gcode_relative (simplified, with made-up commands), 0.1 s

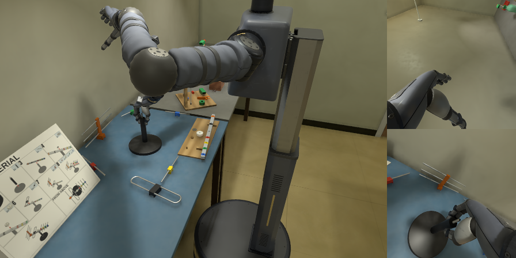R 510 57 135, -1 -1 -100, 96 -27 0, 15, tips 16 30 124, 24 62 126, 6 57 124, -10 43 56, -22 42 51. L 548 166 545, 79 -11 -61, -26 84 -48, 96, tips 15 12 123, 21 -106 124, 4 -106 125, -13 -107 122, -28 -104 102. Camera -51 993 792, 27 -79 -55, -95 -32 0

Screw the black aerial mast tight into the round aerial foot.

T1 G91 G1 X0.1 Y1.0 Z0.1 A0.2 B0.0 C0.0 S1.2
T1 M100 (thumb) -1.4 -7.6 2.5
T1 M100 (index) 1.0 5.0 2.0
T1 M100 (middle) 0.0 2.5 1.5
